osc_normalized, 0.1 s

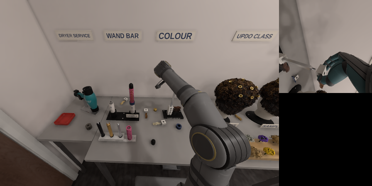R 547 -52 277, 0 -70 -72, 100 0 1, 25, tips 12 21 104, 18 58 105, 3 59 105. Base. Camera 28 162 577, 82 3 -58, 3 -100 0

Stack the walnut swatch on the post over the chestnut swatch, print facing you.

[-0.001, 0.005, -0.020, 0.000, 0.000, 0.000, 0.74, 0.000, 0.000, 0.000, 0.000, 0.000, 0.000, 0.000, 0.000, 0.000, 0.000, 0.000, 0.000]
